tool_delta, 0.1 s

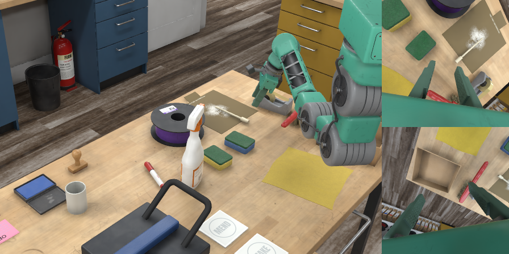R 597 783 1561, 0 100 0, -100 0 -4, 104. L 273 933 1586, -31 94 13, 11 -10 99, 44. Base. Camera 1081, 3 55 83, 100 -5 0

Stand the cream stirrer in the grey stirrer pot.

R500500500 L494517514496502519500 B500500500
